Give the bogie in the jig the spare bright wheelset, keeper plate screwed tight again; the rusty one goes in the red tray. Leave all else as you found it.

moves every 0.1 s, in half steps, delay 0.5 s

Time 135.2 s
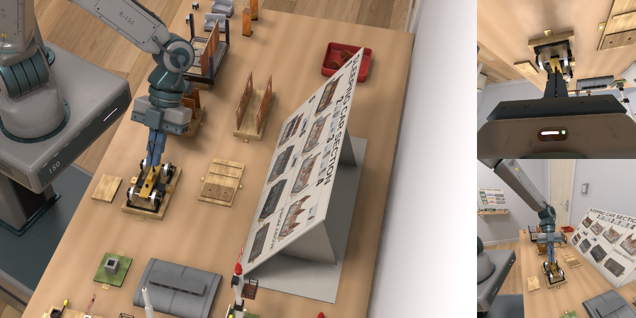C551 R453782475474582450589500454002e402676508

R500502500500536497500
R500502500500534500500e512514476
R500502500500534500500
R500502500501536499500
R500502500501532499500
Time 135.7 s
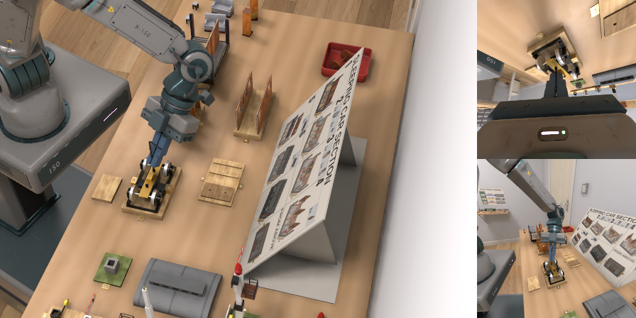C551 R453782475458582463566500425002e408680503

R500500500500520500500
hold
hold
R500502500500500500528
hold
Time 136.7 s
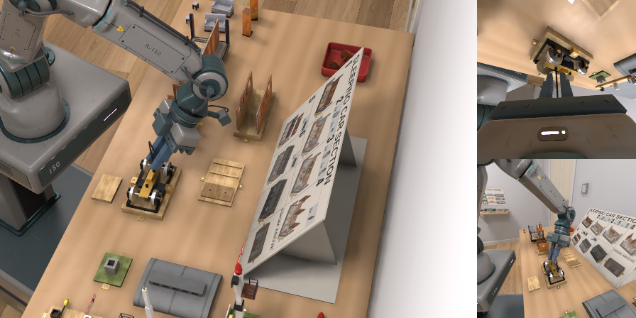C551 R453783475447582478539500408030e412684497

R501496501507468487500
R500492503510456481500
R501494501514450480500
R501492501517446483500
R501492501519442483500e441474538
R500492500521442484500
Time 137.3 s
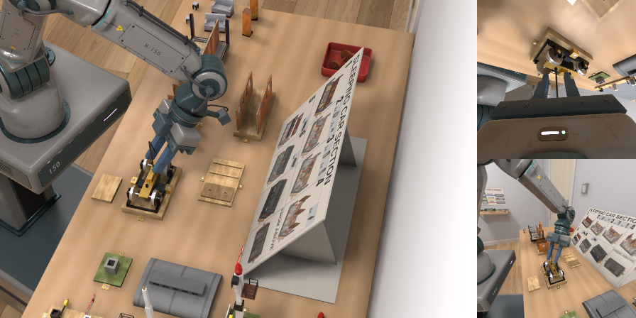C551 R454782475452584476546501411030e409681500

R497490500522442485500
R500490500524442490500
R500490500525442494500
R500492497527442495500
R501492496527442498500
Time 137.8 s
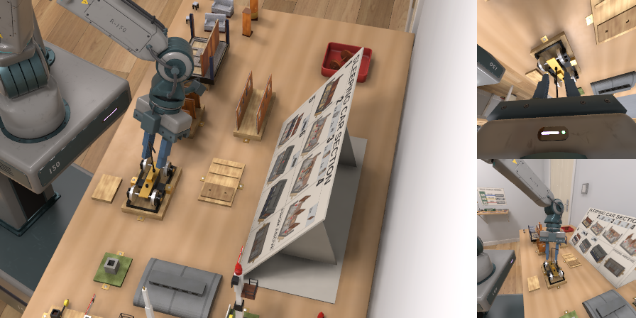C551 R454780476482594472583500445030e393673510

R500490494527444501500e489508459
R501490496524446504500e490512446
R501492496520452505500
R503494497517462505500
R503498497510478504500
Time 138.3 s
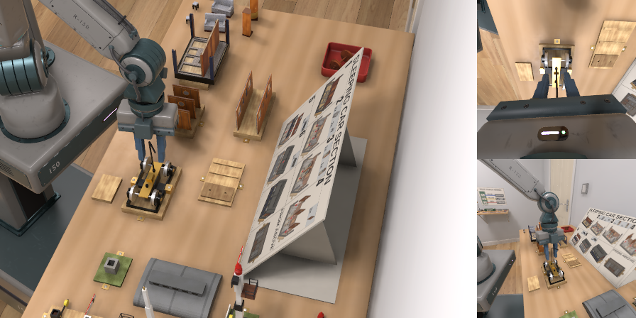C551 R454777475501600493600499501030e387672514

hold
R499500501
hold
R500500500500500500470
hold
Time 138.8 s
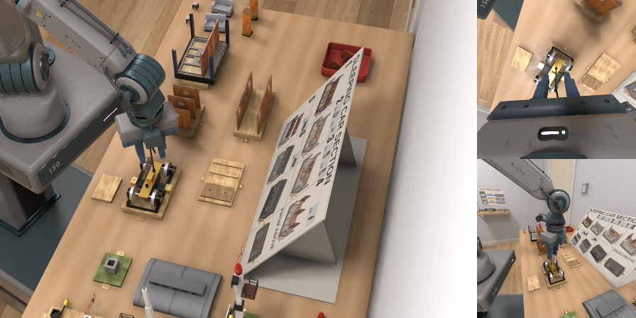C551 R454775474497600510593499538030e386675501

hold
hold
hold
hold
R497500503489500495500
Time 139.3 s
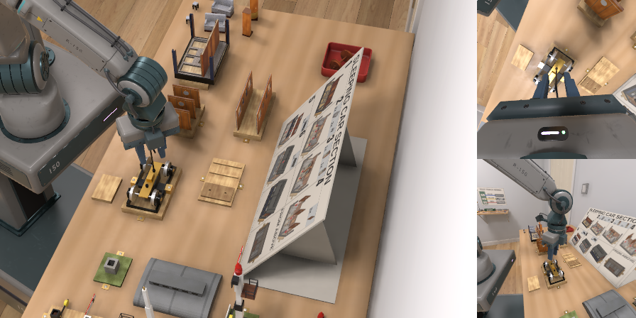C551 R454775474496599510592499539003e386675501

R496502507481508490500
R497502506484544493500
R499502504494582500500
R500502503497600500500
R500502503497604500500
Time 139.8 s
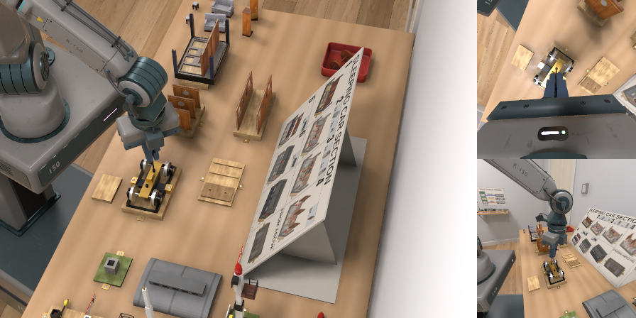C551 R454775475499600505592499539002e386674504

R501502501500604500500
R501502501500604500500
R501502501500606500500
R501502501500606500500
R501502501501604499500
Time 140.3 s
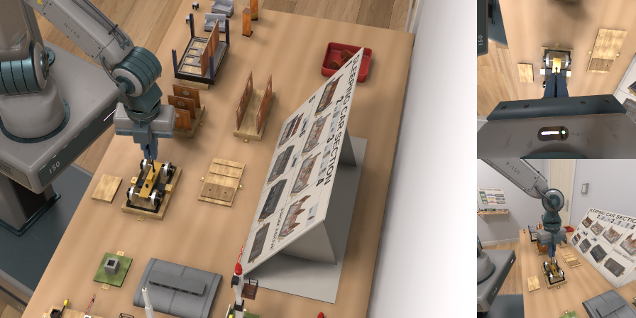C551 R454775475501600500592499461002e387672512

R500502500501596499500
R503502500500560500500
hold
hold
hold
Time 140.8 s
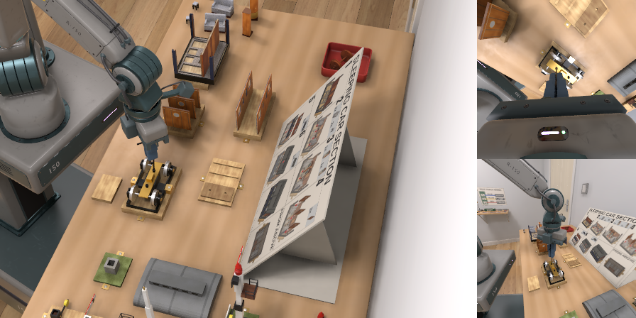C551 R454775475501600500527500404002e388672515

R500496500
R500490500501492499500
R499490501501450499500e490498499
R499496501499406499500
R499500499500386500500
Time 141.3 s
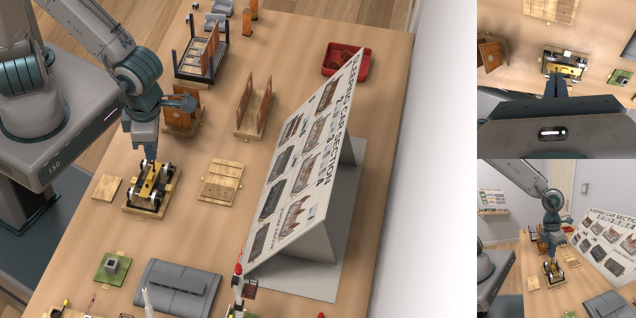C551 R454775475500600500501500400002e389672515

R500500500500380500500
R500500497500380500500
R500500500500380500500
R500500500500382500500e493502487
R500500500500382500500
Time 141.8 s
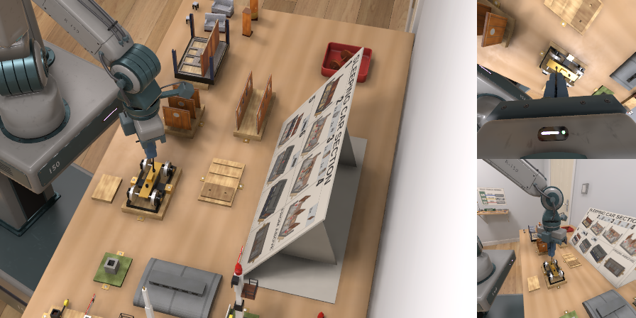C551 R454774475501600500556500417002e387672515

R500500500500382500500
R500500500497380500500e491502486
R500500500499380499500
R499500499500382500500
R500500500499382501500
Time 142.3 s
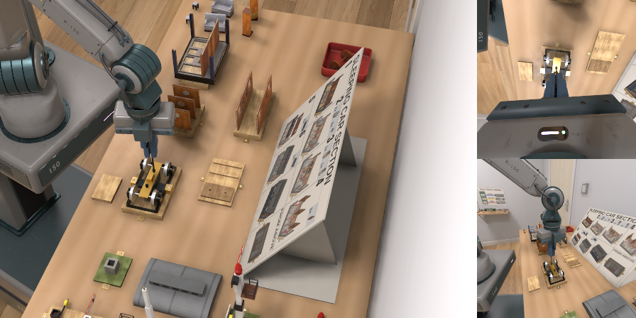C551 R454774475501600501599499515002e386672512

R500500500499380501500e482508469
R500500500500380500500
R500500500500382500500
R500500503500382500500e472518445
R500500500500382500500
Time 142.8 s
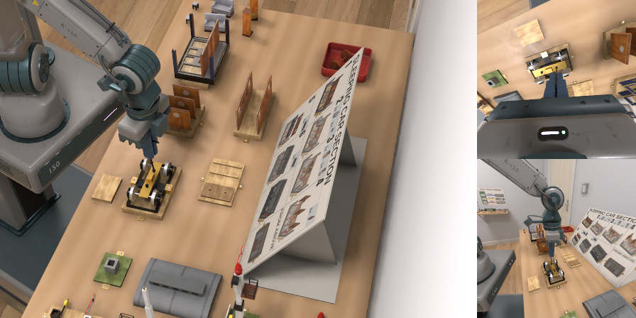C551 R454774475501600500529500596002e383673509

R500500497500382500500
R500500500500382500500
R500500500499382501500e470546419
R500500500500382500500
R501502501500382500500
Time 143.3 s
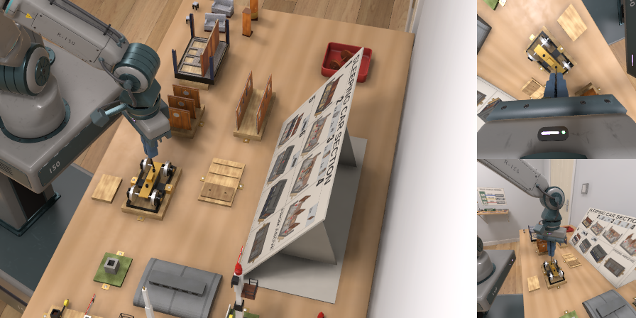C551 R454774475501600501426500568002e376677495

R500502500499390499500
R499502499500432500500
R499502499500476500500
hold
hold
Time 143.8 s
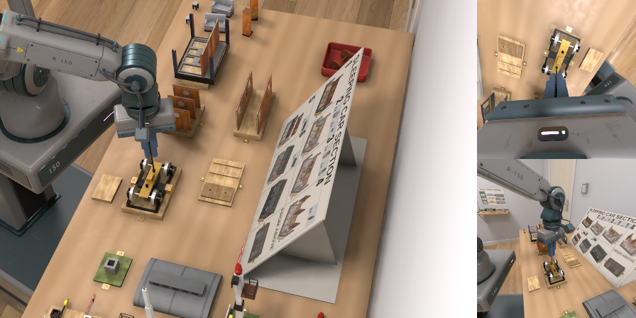C551 R454774475501600501407501463002e369690473

R499500501
R499502501
R499504501
R500508500
hold
hold
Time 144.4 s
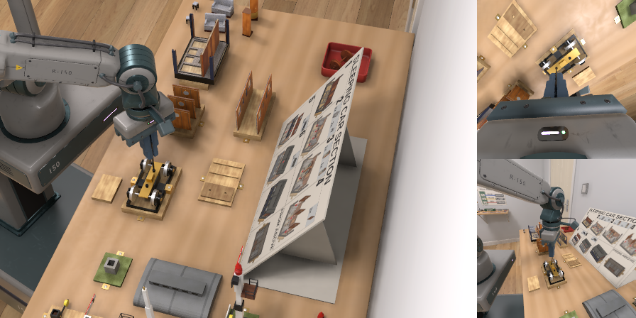C551 R454774475501600501423501436002e368694468

hold
R500502500501550501500
R500502500501600501500
R500502503501618501500
R500502503500618500500
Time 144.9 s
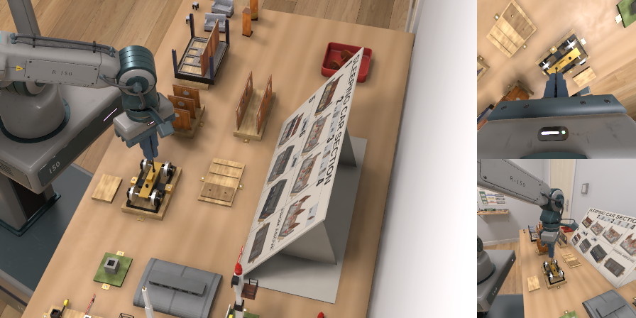C551 R453775475502600500423501437002e368695468

R500502503501620501500
R500502503501620501500
R501502501501618501500
R501504501501618501500
R501504501503618500500e528480555
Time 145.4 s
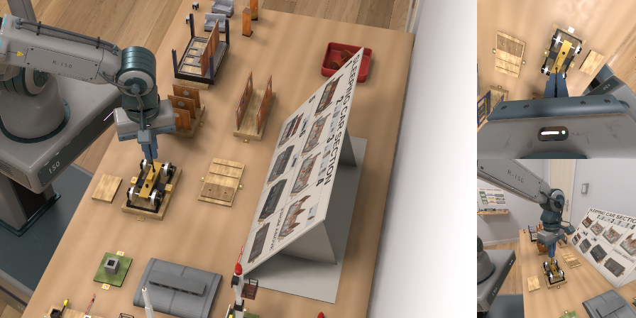C551 R454775475502600501400501501002e371683482

R500504500501618499500
R501504501500618500500
R501504501500620500500
R501504501501620499500e513496521
R500502500501618499500
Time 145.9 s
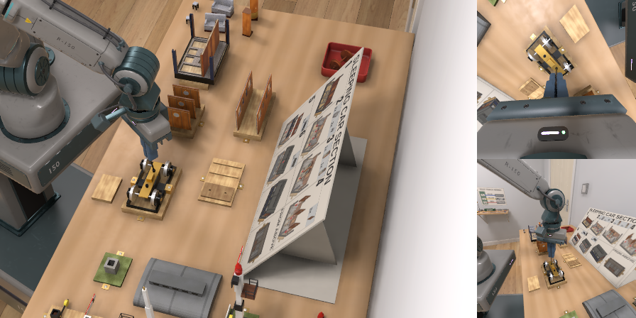C551 R454775475501600501458500591002e380675501

R500502500503618500500
R501504501503618500500
R501502501500618500500
R501502501500618500500
R500502500503618500500
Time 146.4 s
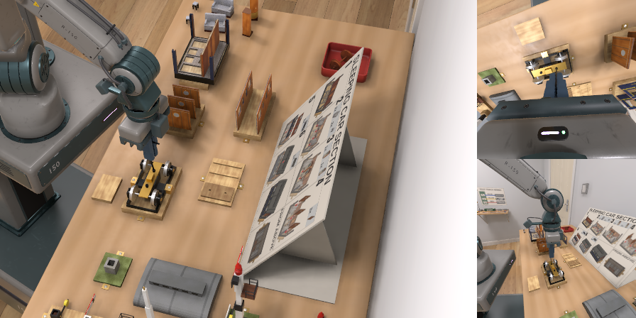C551 R454775475502600500564499577002e385672510

R500502500503618500500
R500502500500620500500
R500502500500620500500
R500502500501618499500
R500502500503610500500
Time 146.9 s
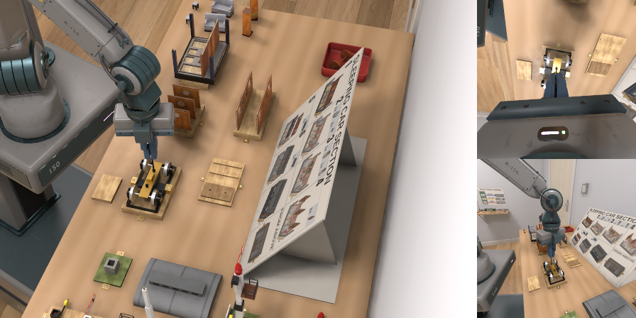C551 R454775475502600500597498476002e387672514

R500496500500570500500
R500490500500516500500
R500490500500454500500e493500496
R500498500500406500500
R499502499499384501500
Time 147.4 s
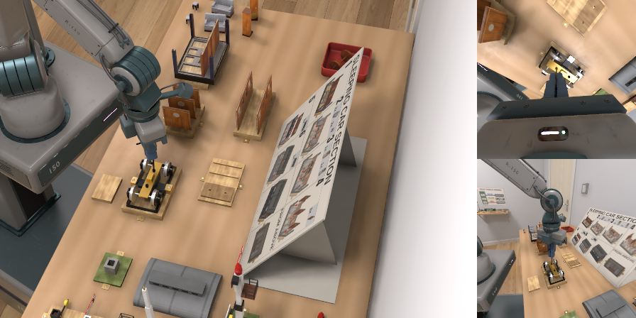C551 R454775475502600500521500402002e388672516

R500500503497380500500
R500500500500382500500
R500500500500382500500
R501500499500382500500e493500490
R500498500500380500500
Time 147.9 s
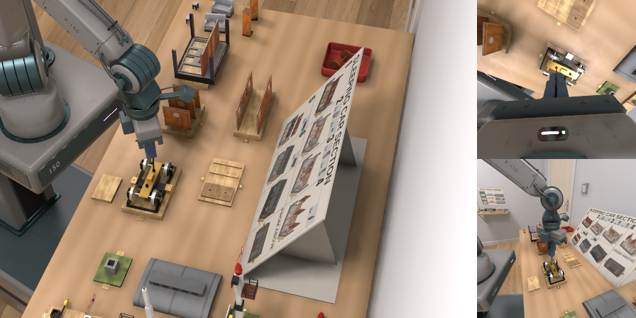C551 R454774475501600500546500411002e387672515

R499500499500380500500
R500500500499382499500
R500500503497382500500e491502486
R500500500499382501500
R499500499500380500500
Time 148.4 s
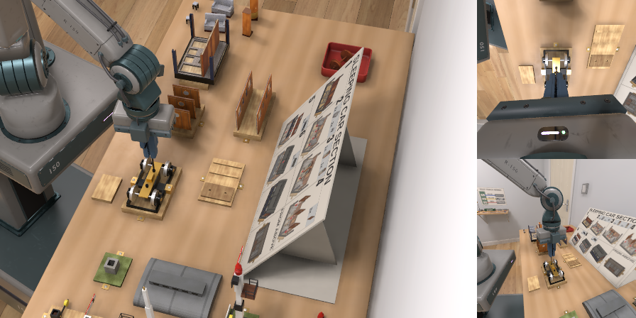C551 R454774475502600500600498503002e386672514

R500500500500380500500
R500500500499382499500e485506475
R500500500499382499500
R499500501500382500500e478512459
R501500501499380501500
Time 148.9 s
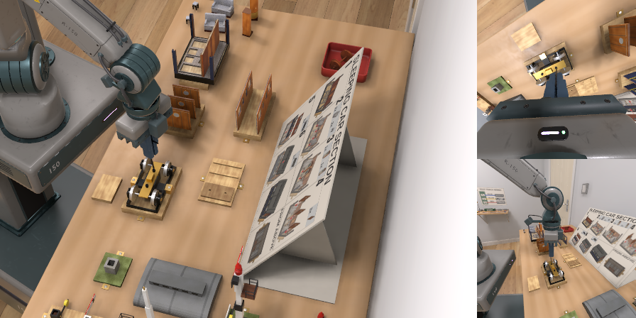C551 R454774475502600501540498591002e384672510

R500500497499380499500e469520440
R500500500499382499500
R499500501500382500500
R500500500499382501500
R499500499499382499500
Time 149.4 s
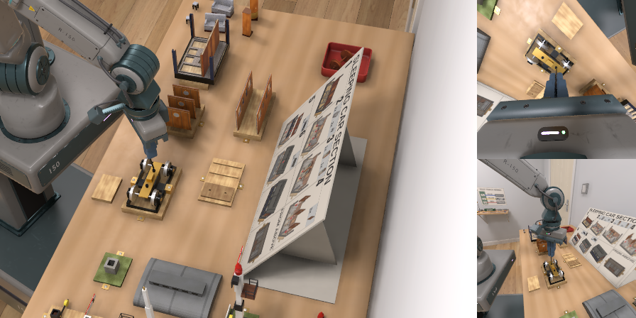C551 R454774475501600501435500576002e379675500

R500500500499390499500
R500502500500432500500
R501506501500476500500
R501508501
R500508500
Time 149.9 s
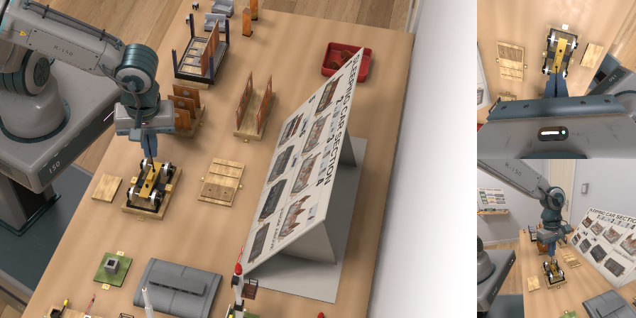C551 R454774475501600501404501474002e371684481

R499506499
hold
hold
R500500497
R500496497500500503500
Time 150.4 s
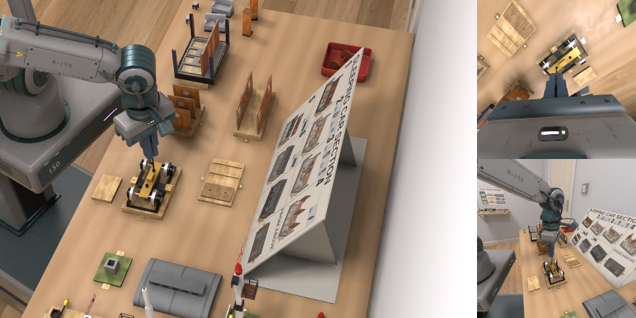C551 R454775475501600500423501437002e369688475

hold
R500500500
R500506500
R500508500
hold
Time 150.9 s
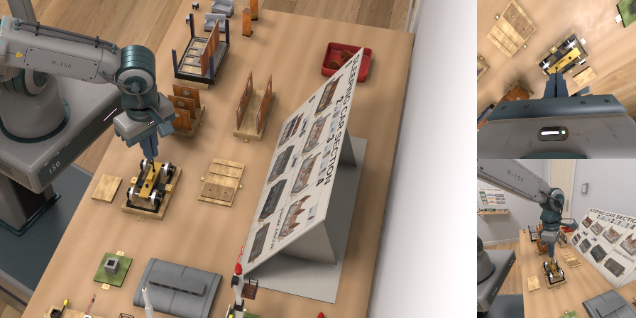C551 R453774475501600501423501436002e369689475

hold
R501500501
R503496503
hold
R500500500
R499504499
R499504499
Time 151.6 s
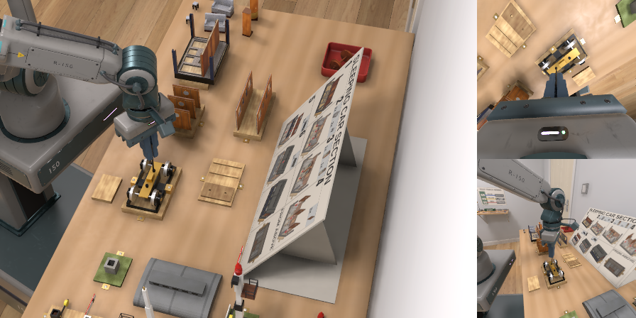C551 R454775475500600501423501437002e370689475

hold
R501500499
R503500500
R501500501
hold
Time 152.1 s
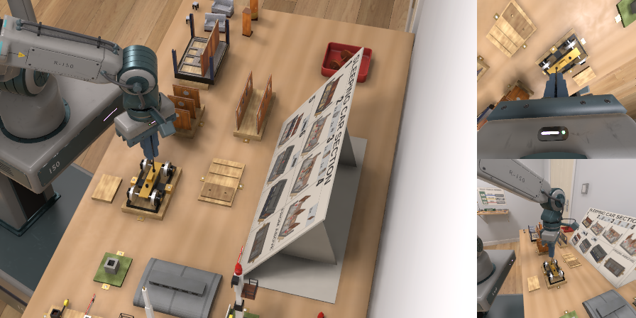C551 R454775475500600501423501437002e370689475

R500500503
R499500501
hold
R497500500
hold
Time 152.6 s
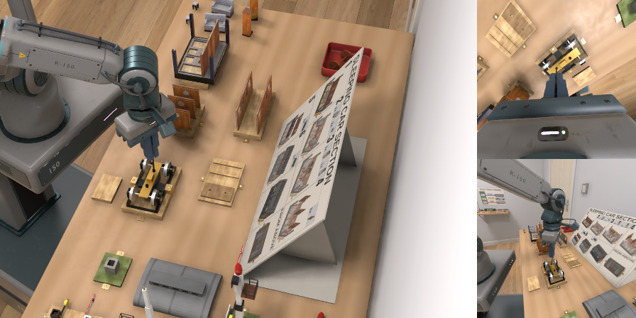C551 R454775475500600500423500437002e370689475

R500502500
R500504500
hold
hold
R500502500500550500500
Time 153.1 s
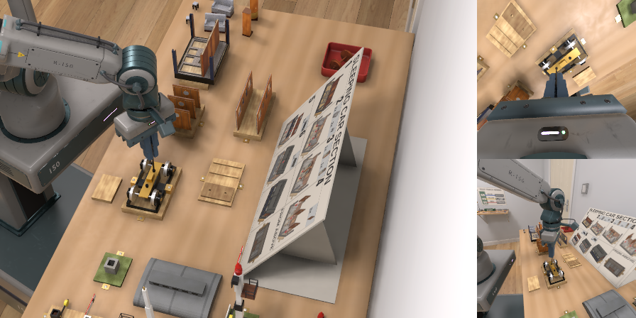C551 R454775475501600500423501437002e369688475

R500502500500600500500
R501502501500618500500
R501502501500618500500
R501502501501620501500
R501504501501620501500
